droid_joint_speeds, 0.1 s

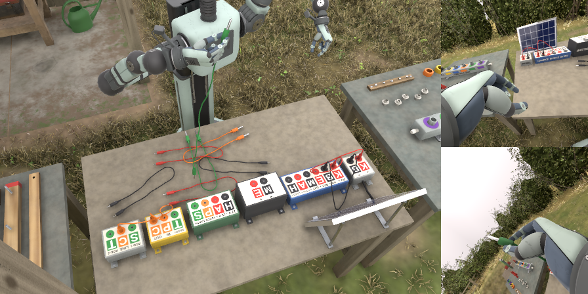R joints 126 73 101 97 21 -28 35, 461 -236 663, -1 96 29, 100 1 0, 3, tips 13 28 105, 13 52 106, 6 37 53, -8 36 47. L joints 169 20 -67 127 -56 -24 -23, 346 372 252, 6 -54 -84, -99 -12 0, 14, tips 13 -20 104, 13 -58 105, 6 -37 62, -9 -34 55. Torso joints 713. Base. Camera 1082 -701 1238, -47 35 -81, 59 80 0

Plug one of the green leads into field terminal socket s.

[-0.01, -0.01, -0.01, -0.02, -0.01, 0.00, -0.01, 1.00, 0.000, 0.000, 0.000, 0.000, 0.000, 0.000, 0.000, 0.000, 0.000, 0.000, 0.000, 0.000, -0.01, 0.01, 0.02, -0.02, 0.00, 0.01, 0.01, 0.83, 0.000, 0.000, 0.000, 0.000, 0.000, 0.000, 0.000, 0.000, 0.000, 0.000, 0.000, 0.000, 0.000, -0.074, -0.181, -0.12]
